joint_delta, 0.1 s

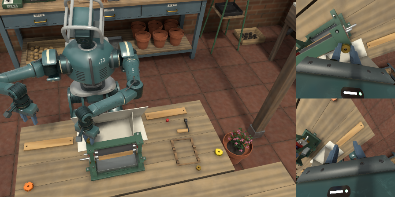R joints 100 71 -75 113 -76 112 77, 375 -330 315, 0 0 -100, -52 -86 0, 46. L joints 95 -2 -86 62 -86 97 -156, 499 -63 239, -1 0 -100, -65 -76 1, 26. Torso joints 408. Base. Camera 1301 -16 1372, -66 20 -73, 24 97 5

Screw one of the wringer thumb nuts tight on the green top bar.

L500504499503500491679515 B500500500
